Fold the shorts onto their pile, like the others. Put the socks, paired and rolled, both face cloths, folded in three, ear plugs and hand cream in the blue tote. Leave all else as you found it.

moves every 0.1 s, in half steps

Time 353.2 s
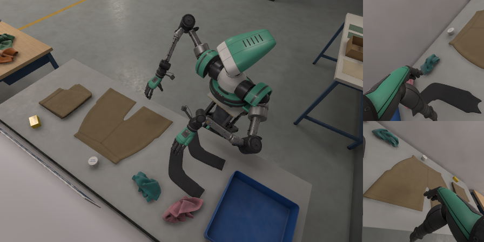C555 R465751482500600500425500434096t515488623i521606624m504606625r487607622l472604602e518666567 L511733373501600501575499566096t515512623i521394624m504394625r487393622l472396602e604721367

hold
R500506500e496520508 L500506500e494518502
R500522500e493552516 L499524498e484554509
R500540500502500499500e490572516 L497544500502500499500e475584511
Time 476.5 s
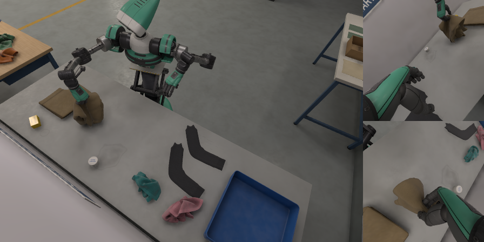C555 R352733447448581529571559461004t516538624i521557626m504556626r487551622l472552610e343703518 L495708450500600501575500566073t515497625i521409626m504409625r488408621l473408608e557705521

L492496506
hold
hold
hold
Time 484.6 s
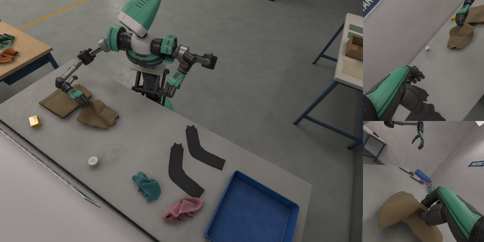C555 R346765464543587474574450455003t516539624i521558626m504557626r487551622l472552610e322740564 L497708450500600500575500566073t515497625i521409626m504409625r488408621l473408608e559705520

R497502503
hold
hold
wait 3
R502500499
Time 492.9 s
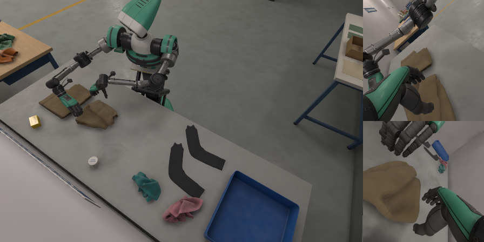C555 R330767448494599484588498453066t515506624i521587625m504587625r487588622l473589609e325731544 L369753478501600499588499452066t515494624i521413625m504413625r488412621l472411609e468721484

R497506500500486497500 L460530521499502498500e468478509
R496510498500486497500t500499500i500502500m500502500r500502500 L460532521497502497500i500498500l500499500e465476511
R497510497500486497500 L458532522m500499500l499497499e462478514
R497510500502486499500t500498500m500502500r500502500l499504499 L460534521499502498500t500501500m500499500r500499500l499497499e462486517
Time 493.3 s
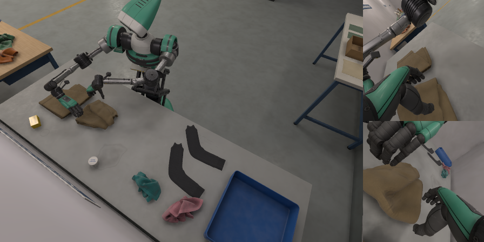C555 R329769448498599484593496462069t515505624i521589625m504589625r487590622l473588610e327731540 L360760483503600498587496451069t515495624i521411626m504411625r488411621l473410609e460717487

R497510500502488499500 L464534520m500499500e464490517
R499512498502490499500t500498500i500501500l499504499 L469534519499502498500t500502500i500499500m500498500r500498500l500497499e467494520
R499512498l500502499 L475534513e471502519
R497514500500496500500 L481532511m500499500
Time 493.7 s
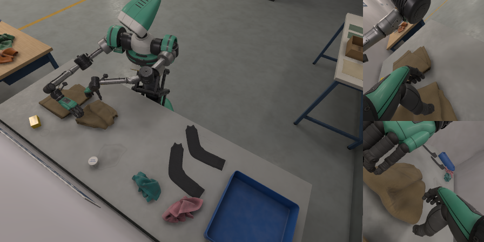C555 R329771448500599485595495469072t515503624i521590625m504590625r487591622l473591608e329730537 L353767486505600498586495450072t515497624i521410626m504409625r488409621l473408608e452716491

R497516500 L488532507
R499516498l499503499 L493530504
R500522497 L493530504
R500524497 L495528504
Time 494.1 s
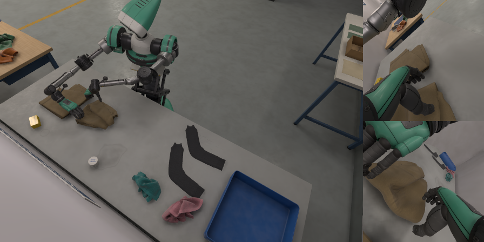C555 R328776447501599485595495470072t515503624i521590625m504590625r487591622l473591609e330731536 L351774488504600498586495450073t515497624i521410626m504409625r488409621l472407608e449719493

R499524498 L497528503
R498522501 L498526501
R500522500 L498526501
R500522500 L500526500
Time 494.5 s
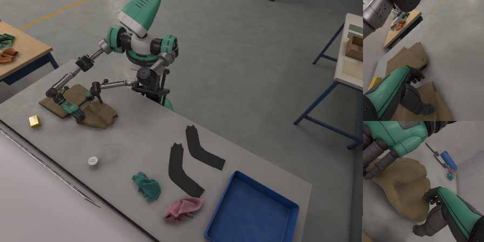C555 R328781447500599485595495470072t515503624i521590625m504590625r487591622l473592608e331733535 L350780488504600498586495450073t515497624i521410626m504409625r488409621l472407608e448722495

R502522499 L500526500
R502522499 L501524502
R500518500 L501518502
R498512501 L500512500
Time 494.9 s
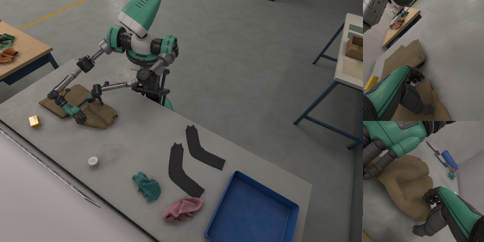C555 R328786447501599485595495470072t515503624i521590625m504590625r487591622l473592608e332734535 L351785488504600498586495450073t515497624i521410626m504409625r488409621l472407608e448724496

R500506500 L500506500
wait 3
Lt501500500
hold
L502500499
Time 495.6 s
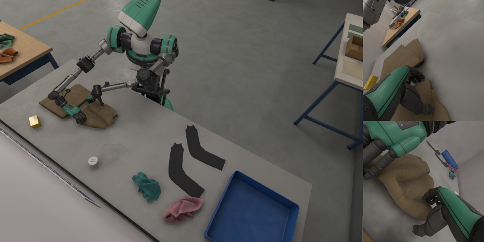C555 R328786447500599485595495471072t515503624i521590625m504590625r487591622l473592608e332734535 L351786488504600497586495450073t515497624i521410626m504409625r488409621l472407608e448725497

hold
hold
hold
hold
R501490504i500501500m500501500r500501500 L500492497t500502500i500497500m500497500r500497500l500498499
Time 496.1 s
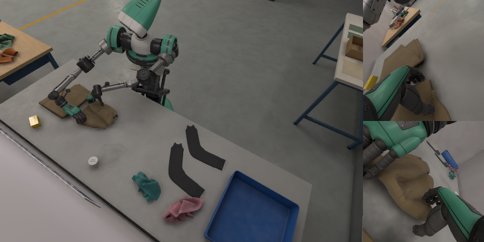C555 R328786447500599485595495470072t515503624i521590625m504590625r487591622l473592608e332734535 L351786488504600497586495450073t515497624i521410626m504409625r488409621l472407608e448725497

R504482507t500499500m500502500r500502500l500502499 L499482493t500503500
R505480509i500501500 L498480491t500506500i500495500m500496500r500496500l500496498
R505484509 L498484491t500504500m500497500r500497500
R505494509 L499494490t500502500
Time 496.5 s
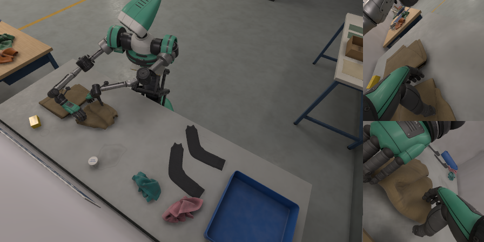C555 R329783449500599485595495470074t515502624i521591625m504592625r487592622l473590609e331734537 L350783486504600498586495450083t515503624i521404626m504405625r488404621l473407608e447723497

R504506507 L499504490
R504514507 L499514493
R502516509 L499518493
R502516506 L499516496
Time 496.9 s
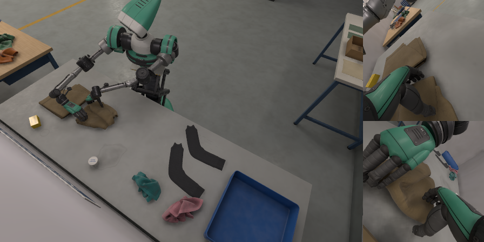C555 R329786451500599485595495470074t515502624i521591625m504592625r487592622l473590609e330736539 L350786484504600498586495450084t515503624i521404626m504404625r488404621l473407608e445724498

R501512504 L499510498
L500506497
Lt500499500
hold
Rt500502500i500498500m500497500r500498500l499501500 Lt499496500i500502500m500503500r500503500l499499500
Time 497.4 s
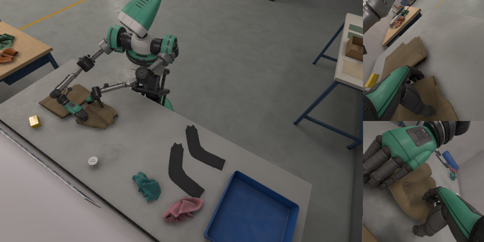C555 R330787451500599485595495470074t515502624i521591625m504592625r487592622l473590609e330737540 L350786484505600497586495450084t516503624i521404626m504404625r488404621l473406607e444724499

Rt500506500i500497500m500498500r500493500l499497501 Lt500495501i500501500m500501500r500506500l499501501
Rt500502500i500498500m500498500r500499500l499501500 L502502499t500489501i500504500m500503500l499502501
Rr500500499 Lt499497500i501500500m500501500r500501500l499500500
Rr500502500 Lt500492500i500502500m500502500r500502500l500501501
Rt500501500i500498500m500497500r500498500l500499500 Lt500487500i500505500m500504500r500503500l500502501
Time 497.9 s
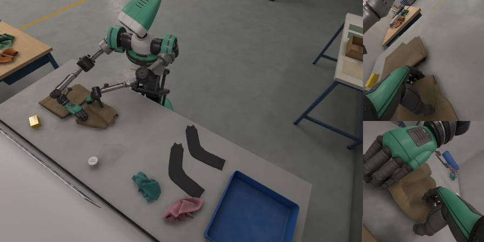C555 R330787451500599485595495470069t515505624i521589625m504590625r487590621l472591609e330737540 L350786484505600497586495450077t516499624i521407626m504407625r488409621l472408608e444724499

Rt500504500i500497500m500499500r500494500l500494501 Lt500481500i499509500m500506500l500502501
Rt501509500i500495500m500498500r500494500 Lt500481500i500509500m500506500r500504500l500503501
Rt500503500i500497500m500496500r500497500l500499500 Lt500484499i500508500m500507500r500506500l500506500
Rt500505500i500496500m500497500r500496500l500497500 L500504500t500490499i500506500m500506500r500508500l500508500
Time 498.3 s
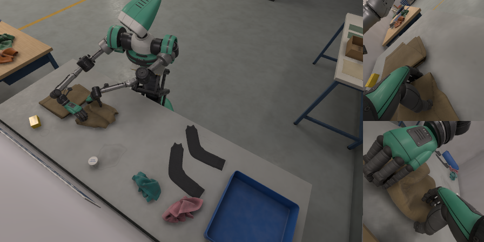C555 R330787451500599485595495470060t515511624i521585625m504587625r487584622l472586610e330737540 L350786484505600497586494450054t515485625i521417626m504414625r488414621l472413610e444724499

Rt500498500i500499500m500497500r500501500l500501500 Lt500494499m500506500r500508500l500508499
Rt500501500i500498500m500498500r500499500l500499500 Li500503500m500505500r500507500l500504500
Rt500503500i500498500m500499500r500496500l500496500 Lt500499500i500500499m500501500r500502500l500501500
Rt500510499i500495500m500498500 Lt500504500i500497500m500497500r500496500l500496500
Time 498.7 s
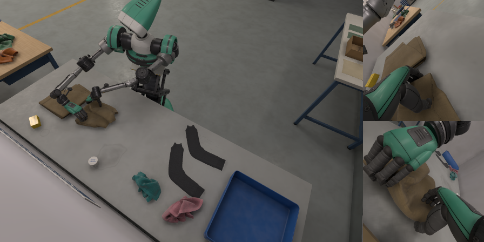C555 R330787451500599485595495470056t515512624i521582625m504585625r487582622l473583610e330737540 L350786483505600497586495450047t515483624i521421625m504421625r488422621l472420609e444724499

Rt501515499i500492500m500496500r500496500 Lt500508500i500494500m500495500r500493500l500493500
Rt501510499r500497500l500497500 L502504499t500508500m500496500r500494500
Rm500496500r500495500l500496500 Lt500507500
R502500499i500497500m500496500r500494500l500494500 Lt500506500
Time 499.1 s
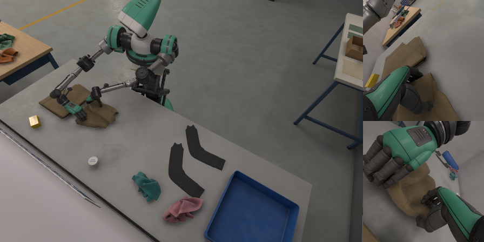C555 R329787451500599485595495470038t516524623i521575625m504581625r487577622l473578610e330737540 L350786484504600497586495450059t515490624i521416625m504416625r488415621l472413609e444724499

Rt499499501r500495500
Rt499498501i500499500 Lt500499501i500503500m500502500r500503500l500503500
Rt499497501i500501500r501500500l500501500 Lt501493500m500501500r500506500l500506500
Rt500494500i500504500m500501500r500504500l500505500 Lt501486500i500505500m500503500
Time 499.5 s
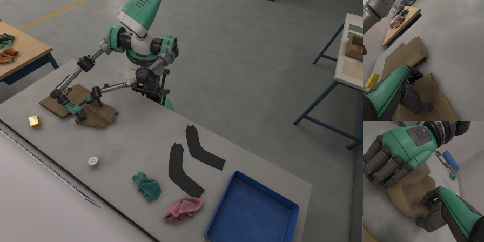C555 R330787451500599485595495471038t515522624i521574625m504578625r488573622l473574610e330737540 L350786484504600497586495450059t515491624i521417625m504417625r488418621l472416609e444724499

Rt500492500i500505500r500507500l500507500 Lt501480498i500507500m500504500
Lt501484498i500507499m500504499r500503500l500503500
Lt501490499m500504500r500505500l500505500
Rt500501500i500499500m500498500r500499500l500499500 Lt500496500i500503500m500504500r500506500l500506500
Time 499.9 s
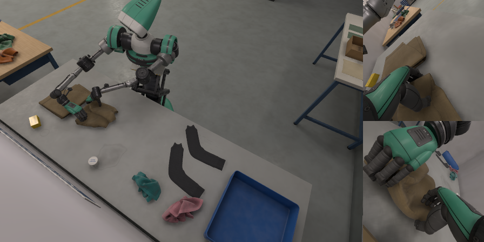C555 R330787451500599485595495471049t515515624i521578625m504579625r488579622l473581610e330737540 L350786483504600497586495450039t515477623i521425625m504421625r488422621l472421609e445724499

Rt500506500i500498500m500499500r500494500l500494500 Lt500499500i500500501m500502500r500503500l500502500
Rt500511499i500496500m500498500 Lt500504500i500497500m500499500r500498500l500498500
Rt501512498i500495499m500498499 Lt500508500i500496500r500495500l500495500
Rt500507499i500496500m500497500r500497500l500497500 Lt500508501m500498500
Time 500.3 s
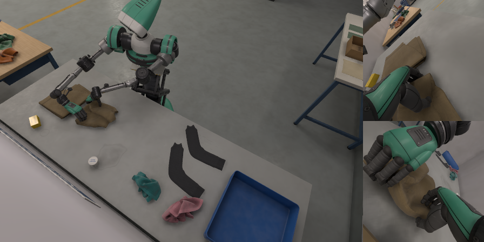C555 R330787451500599485595495470036t515524623i521574625m504577625r488574622l473576610e330737540 L350786484504600497586495450043t515480623i521423625m504422625r488423621l472420609e444724499

Rt500502500r500497500 Lt500507501
Rr500496500l500497500 Lt500502501i500502500m500502500r500502500l500502500
Rt500499501m500498500l500497500 Lt500495500m500501500r500506500l500506500
Rr500497500 L503504497t501489499i500505500m500502500
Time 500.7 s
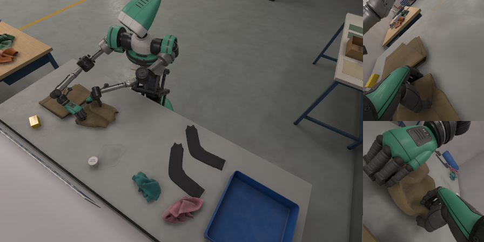C555 R330787451500599485595495471033t515525624i521573625m504575625r488571622l473572610e330737540 L350786484504600497586495450046t515483624i521423625m504422625r488423621l472421609e444724499

Rt500499500i500499500l500498500 Lt501483497i500507499m500503499
Rm500499500r500498500 Lt501487498m500503500r500502500l500502500
Lt501489498i500505499m500504499r500503500l501503500
R500500500m500499500r500499500 Lm500503500r500504500l501504500
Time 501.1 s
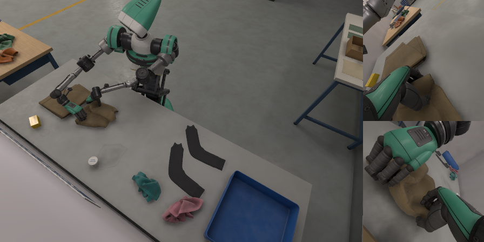C555 R330787451500599485595495471034t515524624i521572625m504573625r488569622l473570610e330737540 L351786483504600497586495450031t515473623i520429624m504426624r488427622l472425609e445724499

Ri500498500m500498500r500501500l500502500 Li500503500m500503500r500504500l500504500
Rt500502500i500499500m500499500r500499500l500499500 Lt501490498i500505500m500504500r500503500l500503500
Rt500509499i500495500m500498500 L503502500t501490498r500503500l500503500
Rt501515497i500492498m500497499r500498499 Lt501492499r500503500l500503500
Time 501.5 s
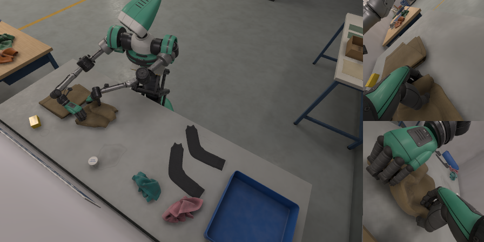C555 R330787451500599485595495471030t515526624i521570625m504572625r487569622l473570610e330737540 L351786483504600497586495450021t516468622i520433624m504430624r488431622l472428609e445725499

Rt501515496i500491498m500496499r500497499l500498500 Lt500497500r500504500l500504500
Rt501508498i500494499m500496500r500496500l500497500 Lt500501501i500501500
R500500500t500507498i499495499m500496500 L500504500t500499500m500502500r500503500l500503500
Rt500505499r500497500l500497500 L500504500t500499500
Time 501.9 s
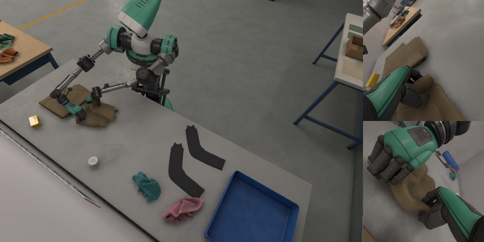C555 R330787451500599485595495470013t516537621i521564624m504567625r487566622l473567610e330737540 L351786483504600497586495450020t516467623i520433625m504431624r487434622l472432609e445725499

Rt500507498i500494498m500497499r500496500l500497500 Lt500494499i500504499m500503500l500502500
Rt501507498i500494499 Lt501489497i500507499m500503500
Rm500497499 Lt501489497m500503500r500502500l500502500
Ri500494499r500497499l500499500 Lt501489497i500506499m500504500l500502500
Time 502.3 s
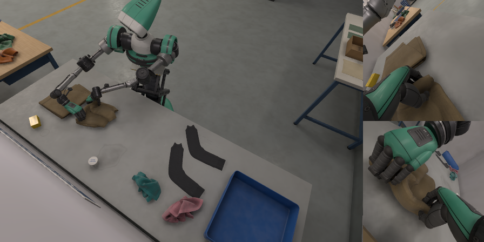C555 R330787451500599485595495471009t516539621i521562624m504565624r487563622l473564610e330737540 L351786483504600497586495450014t516464622i520436624m504434625r487435622l472434609e445724499

R500500500t500507498l500498500 Lt500490497i500506498m500504499r500503500l500503500
Rm500498500 Lr500503500
Rm500497500 Li500506499m500503499l500502500
Rt500508498i499494499r500497500 Lt501490497
Ri499493498l500499500
Rt500509497m500497499r500497500l500498500 Li500506498m500503499r500502499l500502500
Ri500492498m500496499r500497499 Lt501489496i500507498r500503499
Rt501510497
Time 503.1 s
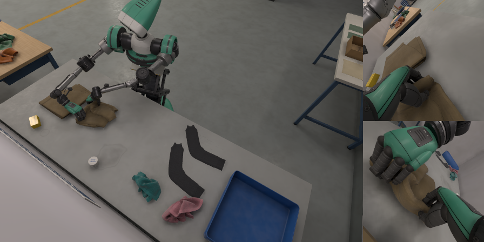C555 R330787451500599485595495471008t516539622i521561625m504562625r487561622l473561610e330737540 L351786483504600497586495450010t516463622i521438624m504437624r487439622l472437609e445724499

Lr500502500
Rr501497500l500499500
Rt500511496i500492497m501496499r501496500
Rl500499500
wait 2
R500492497500502500500i499492498 L503494500501500502500
R502480496502506499500e493488504 L504482499503500503500e516490484
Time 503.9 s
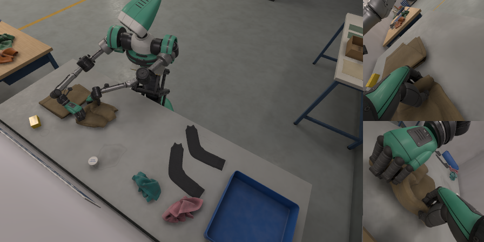C555 R330786451500599485595495470007t517539623i521561625m504561625r488559623l473559610e330737540 L351785483504600498586496450010t516462622i521438624m504437624r487439622l472438609e446725498

R503468495503508500500 L506470498503500503500
R505458496501508502500l500499500 L507462499504500505500m500502500l500501500
R507456496501508502500t500512496m500497499 L506456500
R505456496503508500500i500492497 L506456500501500504500
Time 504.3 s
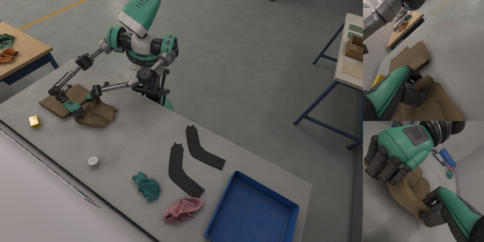C555 R331778450499599487593496464006t516539623i521560625m504561625r488559623l473559610e328734541 L352778483501600500586499450009t516462622i521439624m504438624r487440622l472438609e450722494

R506456495503508500500 L506456500
R506456495503508500500m500496499r500497499 L506456498m500502499l500501500
R510454494503508500500i500491498 L509454498502500499500
R512454493503508500500 L512454498
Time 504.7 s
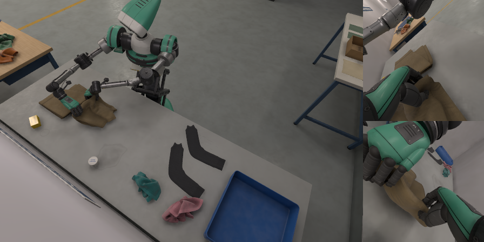C555 R332769448498599489591497459006t516539623i521560625m504560625r487558622l473558610e327731540 L353769483500600500586500450008t516462622i521439624m504438624r487440622l472439609e453718491

R512452493503508503500l500499500 L513452497e515474487
R512452493503508503500t500513495i499491497r500497499 L513452497r500501500e515470487
R512452493503508500500i499491497m500496498l500498500 L513452497e514468488
R515452493503506500500 L512452495e515464490
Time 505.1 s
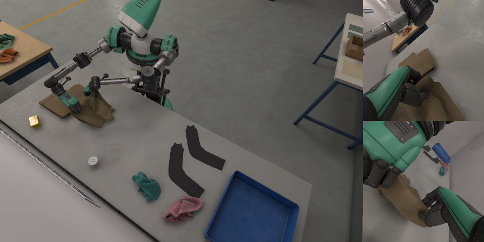C555 R335759447496600491588499453006t516539623i521559625m504560625r487557622l473557610e327728538 L356759482500600500586500450008t516462622i521439624m504438624r487440622l472439609e456712488

R512450493501506502500 L512450495e514466491
R510452494 L512450495
R509452495500502500500 L510450497
R507452496500502500500 L509452498e506470498
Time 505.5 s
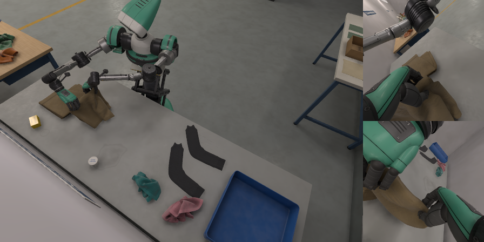C555 R337748445496600492587500450006t516539623i521559625m504560625r487557622l473556610e327724536 L358748481500600500586500450008t516462622i521439624m504438624r487440622l472439609e458706486

R506452498 L506452498e503460500
R506452498 L504452499e503464503
R506448498 L504448499
R504446499 L504446499
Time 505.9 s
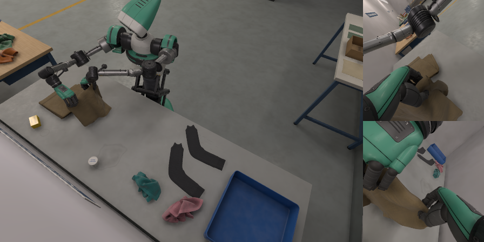C555 R338738444496600492586500450006t516539623i521560625m504560625r487556622l473556610e328719533 L359738480500600500586500450008t516462622i521439624m504438624r487440622l472439609e459699487

R504446499 L504446499
R504446499 L504444499e498468507
R504446499 L504446499e498458510
R504446499 L504448499e499460511
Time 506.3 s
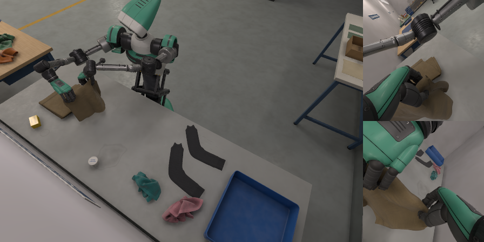C555 R339727443496600492586500450006t516539623i521560625m504560625r487556622l473556610e330714530 L360726480500600500586500450008t516462622i521439624m504438624r487440622l472439609e458692488

R504448499 L504450499e495474510
R503454500501500502500 L504454499e495482510
R502460499 L502458499e493484511
R502464499 L501464502e495484510
